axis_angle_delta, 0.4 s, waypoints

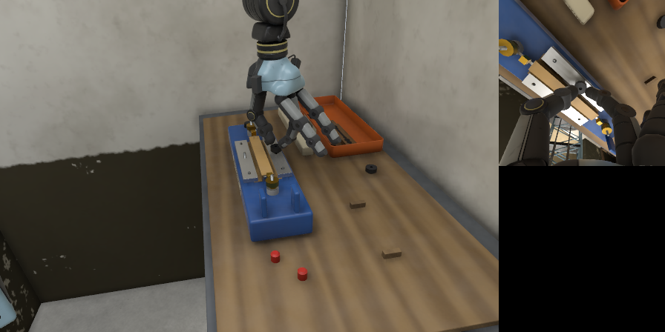R 705 -13 119, 1 -1 -100, 14 -99 1, 11, tips 0 -19 176, 30 124 157, 0 16 178, -30 125 157. Camera 197 -488 455, 57 65 -50, 72 -69 -7

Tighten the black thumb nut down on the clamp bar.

position: 0.1 0.1 0.1; rotation: -0.01 0.01 1.00 46.3; thumb: 0.0 0.0 0.0; index: 0.0 0.0 0.0; middle: 0.0 0.0 0.0; ring: 0.0 0.0 0.0
